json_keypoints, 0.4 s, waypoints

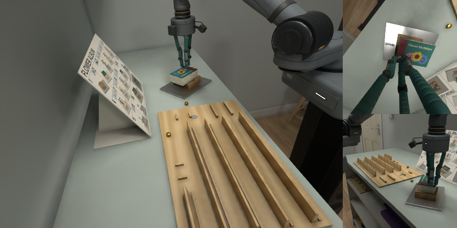R 419 -377 92, 0 0 -100, -1 100 0, 19. Camera 606 514 461, -9 -81 -58, -98 17 -9
{"arm": {"points": [419.2, -377.0, 212.4, 419.2, -396.2, 92.3, 418.9, -357.4, 92.4]}}

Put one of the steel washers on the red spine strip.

{"arm": {"points": [419.4, -376.8, 212.6, 419.5, -403.6, 92.6, 419.0, -349.5, 92.7]}}
